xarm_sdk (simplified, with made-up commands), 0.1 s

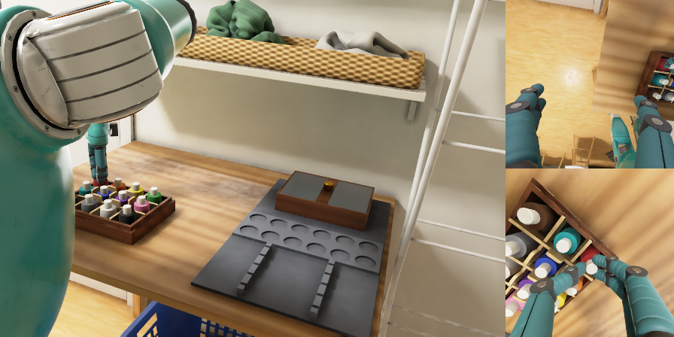R 482 89 69, 4 2 -100, 76 65 5, 7, tips 0 -13 145, 12 12 146, -12 11 146. L 441 327 209, 0 0 -100, 0 -100 0, 126, tips 0 75 145, 12 -74 147, -12 -74 147. Base. Camera -318 -494 498, 90 22 -38, 27 -96 8
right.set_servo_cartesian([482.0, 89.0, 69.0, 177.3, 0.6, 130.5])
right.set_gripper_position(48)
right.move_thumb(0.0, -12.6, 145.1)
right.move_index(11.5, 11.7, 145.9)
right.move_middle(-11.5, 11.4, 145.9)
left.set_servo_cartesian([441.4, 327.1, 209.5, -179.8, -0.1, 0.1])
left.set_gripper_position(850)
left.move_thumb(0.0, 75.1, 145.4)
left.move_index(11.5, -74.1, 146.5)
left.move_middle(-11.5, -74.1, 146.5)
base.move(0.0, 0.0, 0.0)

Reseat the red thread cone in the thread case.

right.set_servo_cartesian([483.5, 89.2, 70.1, 177.3, 0.6, 130.5])
right.set_gripper_position(0)
right.move_thumb(0.0, -2.5, 140.8)
right.move_index(11.5, 5.4, 143.4)
right.move_middle(-11.5, 5.5, 143.6)
left.set_servo_cartesian([441.5, 327.0, 209.6, -179.8, -0.1, 0.1])
